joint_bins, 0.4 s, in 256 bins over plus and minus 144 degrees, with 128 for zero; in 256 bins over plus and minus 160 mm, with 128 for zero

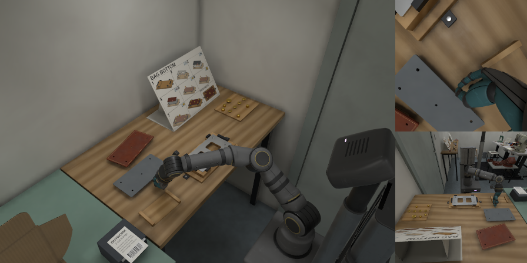R joints 13 53 75 72 -75 71 -123, 617 204 46, 93 1 -38, -38 0 -93, 0, tips 19 50 96, 18 71 105, 5 29 66. Torso joints 343. Base. Camera -32 749 1006, 46 -60 -65, -79 -62 1

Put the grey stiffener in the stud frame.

124 131 126 121 128 128 124 0 128 128 128 128 128 128 128 128 128 128 128 128 128
